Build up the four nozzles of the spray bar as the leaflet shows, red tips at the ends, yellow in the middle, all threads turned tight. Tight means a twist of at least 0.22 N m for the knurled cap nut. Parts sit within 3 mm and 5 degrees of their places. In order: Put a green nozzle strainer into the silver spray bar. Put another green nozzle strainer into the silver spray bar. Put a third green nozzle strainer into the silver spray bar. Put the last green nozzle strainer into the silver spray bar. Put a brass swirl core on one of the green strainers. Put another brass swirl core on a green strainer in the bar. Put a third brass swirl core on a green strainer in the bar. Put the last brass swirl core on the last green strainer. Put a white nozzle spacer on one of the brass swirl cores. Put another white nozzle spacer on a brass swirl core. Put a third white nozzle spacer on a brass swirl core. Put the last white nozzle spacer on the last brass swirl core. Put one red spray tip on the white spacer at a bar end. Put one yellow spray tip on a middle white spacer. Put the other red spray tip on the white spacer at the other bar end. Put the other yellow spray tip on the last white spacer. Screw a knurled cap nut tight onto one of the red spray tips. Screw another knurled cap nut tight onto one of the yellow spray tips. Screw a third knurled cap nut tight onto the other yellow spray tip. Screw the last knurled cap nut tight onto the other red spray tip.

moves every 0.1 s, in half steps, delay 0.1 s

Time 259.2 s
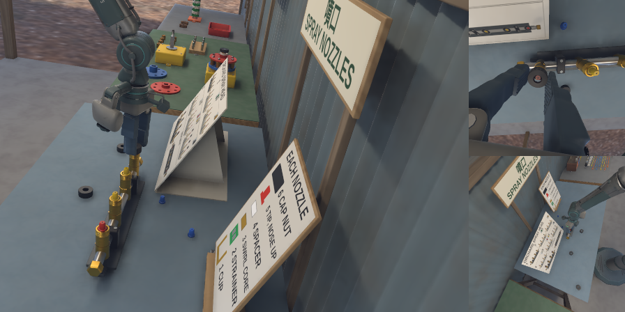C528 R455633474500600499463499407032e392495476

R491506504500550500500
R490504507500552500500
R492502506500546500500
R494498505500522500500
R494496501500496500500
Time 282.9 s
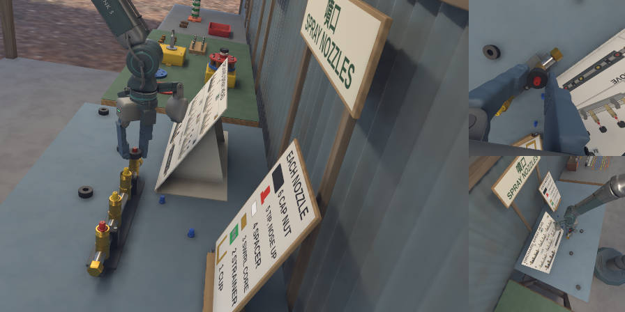C528 R460637480501600501588498548032e395502478

R500498485497616499500
R495498485498618501500
R492498484500618500500
R489498485500618500500
R485496487500618500500
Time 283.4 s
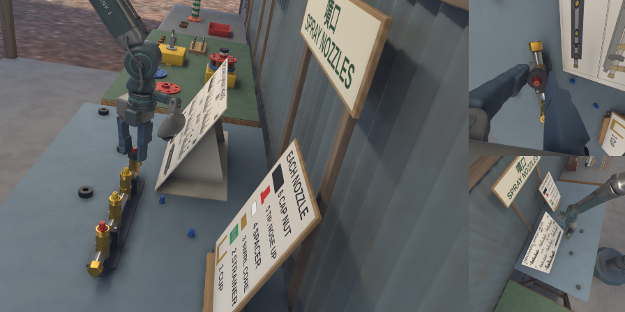C528 R460637476502600500587498451032e394502476

R484498490501614502500
R484496494501596502500
R486496498499572503500
R491496500499540503500
R494496501
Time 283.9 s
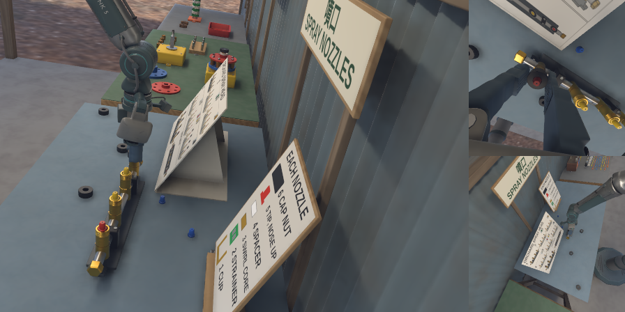C528 R458637474501600499524499403032e394500475

R495496503500504500500
hold
hold
R496496502500500500512
hold
